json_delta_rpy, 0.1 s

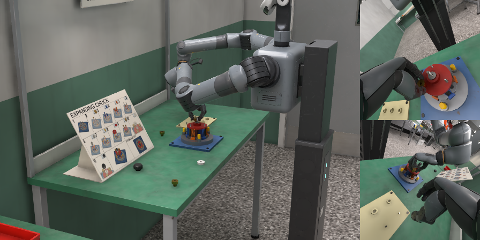R 610 -239 172, 0 0 -100, -35 94 0, 40, tips 17 18 124, 26 75 125, 6 75 125, -13 40 66. L 467 -71 113, 0 -1 -100, 91 42 0, 15, tips 15 -31 123, 25 -64 124, 6 -62 124, -14 -42 56. Base. Camera -497 1934 813, 44 -84 -31, -89 -46 0

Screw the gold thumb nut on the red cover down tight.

{"left": {"position": {"x": 0.2, "y": -0.5, "z": -0.9}, "rotation": {"roll": 0.0, "pitch": 0.0, "yaw": -0.7}, "grip": 0.00}}
